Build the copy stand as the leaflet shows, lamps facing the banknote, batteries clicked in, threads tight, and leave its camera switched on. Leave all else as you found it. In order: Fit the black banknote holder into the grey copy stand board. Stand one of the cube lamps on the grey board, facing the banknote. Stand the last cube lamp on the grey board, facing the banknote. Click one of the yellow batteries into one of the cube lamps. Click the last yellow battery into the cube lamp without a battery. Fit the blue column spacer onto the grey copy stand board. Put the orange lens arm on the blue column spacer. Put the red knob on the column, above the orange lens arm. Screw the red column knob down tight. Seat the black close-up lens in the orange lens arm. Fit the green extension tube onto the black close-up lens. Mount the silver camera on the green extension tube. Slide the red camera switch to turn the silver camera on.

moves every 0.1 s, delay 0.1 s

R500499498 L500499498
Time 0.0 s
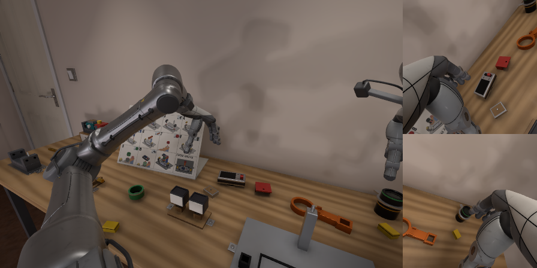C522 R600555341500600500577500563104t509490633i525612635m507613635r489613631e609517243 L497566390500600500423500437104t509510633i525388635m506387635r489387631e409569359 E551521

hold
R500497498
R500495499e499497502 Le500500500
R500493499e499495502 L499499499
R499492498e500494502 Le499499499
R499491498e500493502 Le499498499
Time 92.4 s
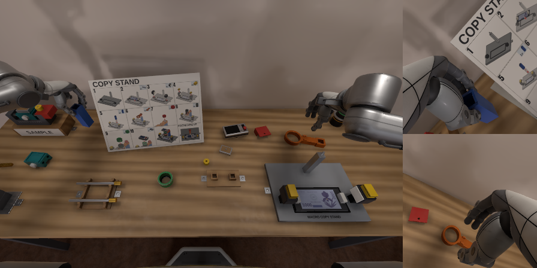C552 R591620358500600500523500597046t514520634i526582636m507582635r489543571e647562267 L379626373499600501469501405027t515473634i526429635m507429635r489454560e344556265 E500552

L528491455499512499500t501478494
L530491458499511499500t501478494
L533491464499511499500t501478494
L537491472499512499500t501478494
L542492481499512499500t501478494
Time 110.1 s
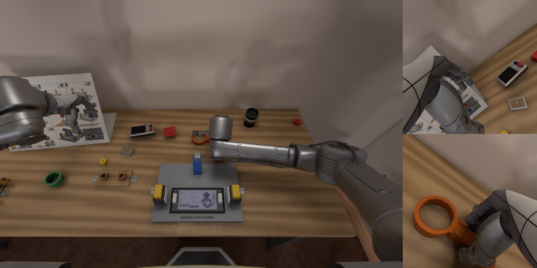C552 R510669375501600500508500600030t514521634i526567636m507569635r489543571e588612310 L398621354500600500499500400072t511493634i525404636m507405635r489457571e343562258 E500552

Ri500500499m500495500
Rm500495500
Rm500495500
Rm500495500
Rt501507499i499499500m500498499
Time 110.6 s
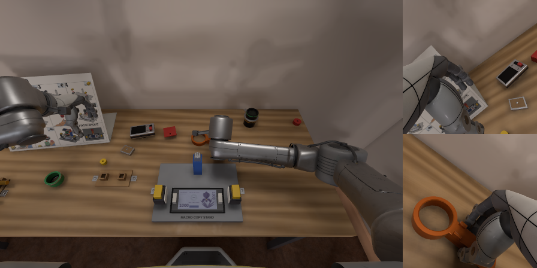C552 R510669375501600500508500600028t514520634i526567635m507562636r489543571e588612310 L398621354500600500499500400072t511493634i525404636m507405635r489457571e343562258 E500552

Rt502519496i499494498m499494496r500500498
Rt503529493i498489496m499490494r500500497
Rt503529492i498488496m499486493r500500497
Rt502528492i498488496m499485493r500500497
Rt502528492i498487496r500500497
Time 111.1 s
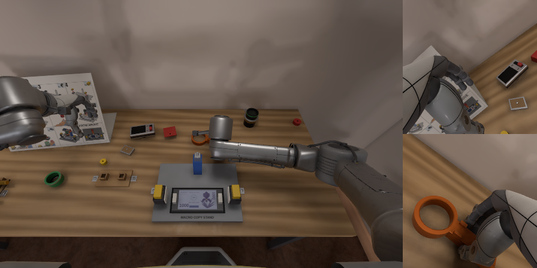C552 R510669375501600500508500600023t514525634i525565635m507563635r489543567e588612310 L398621354500600500499500400072t511493634i525404636m507405635r489457571e343562258 E500552

Rt502528492r500500497
Rt502528492r500501497
Rt502528492r500501497
R501495499t502529492r500501497
R500490498500499500500t502529492
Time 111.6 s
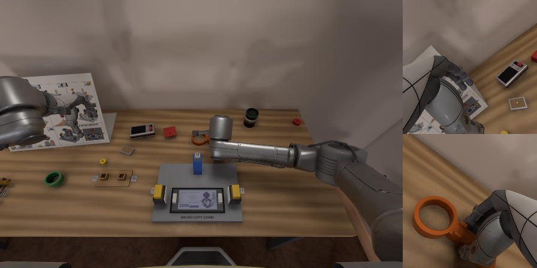C552 R510669375501600500508500600023t514524634i525564635m506562635r489544562e588611310 L398621354500600500499500400072t511493634i525404636m507405635r489457571e343562258 E500552

R500483497500496500500t502529492r500501498
R499477495500492501500t502528492
R498470492500488501500t501528492r500502499
R498467490500485500500t501528492e516478507
R498467489500483500500t501528492e517475508
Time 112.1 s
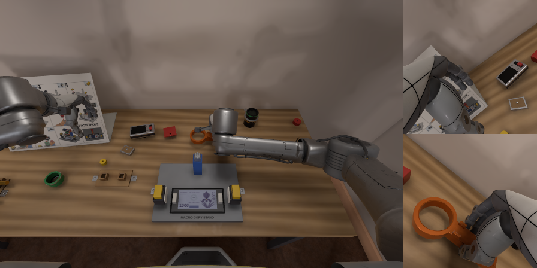C552 R509657372500600500491500600023t514525634i525565635m506562635r489547560e594605312 L398621354500600500499500400072t511493634i525404636m507405635r489457571e343562258 E500552

R497467489500482501500t501528492e517475507
R497467488500482501500t501528492
R497466488500481500500t501528492
R497466488499481500500t501528492
R497467488499482501500t501528492
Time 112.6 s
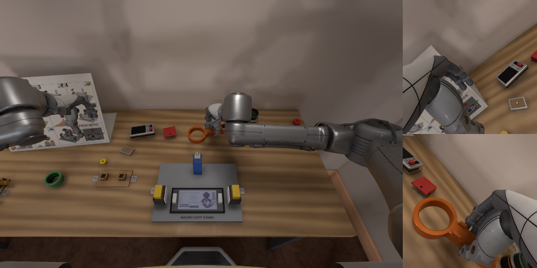C552 R507639366500600500458500591023t514525634i525565635m506562635r489547560e603592315 L398621354500600500499500400072t511493634i525404636m507405635r489457571e343562258 E500552

R497466488499481501500t501528492
R498467488499481501500t500528492e511468506
R497470486499482501500t500528491e510469505
R496475484499482500500t500528491e508473504
R494481480500481500500t500528491e505479503
